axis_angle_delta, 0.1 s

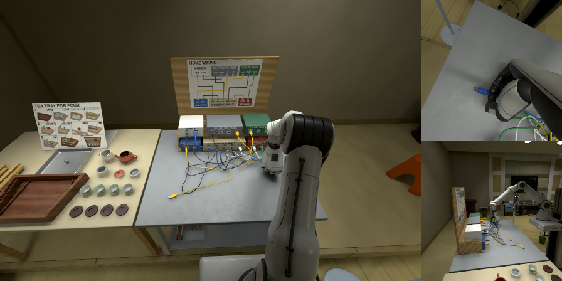R 655 -247 12, 49 -23 -84, -84 14 -52, 0, tips 24 56 155, 26 76 157, 9 62 104, -14 57 93, -31 56 84. Base. Head -2 42. Camera 26 153 794, 74 -3 -67, -3 -100 0

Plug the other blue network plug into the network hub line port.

position: 0.0 0.0 -0.1; rotation: -0.22 -0.97 -0.05 0.2; thumb: 0.1 0.4 -0.2; index: 0.1 -0.4 -0.2; middle: 0.0 0.0 -0.5; ring: 0.0 0.0 -0.4; little: 0.1 0.1 -0.3
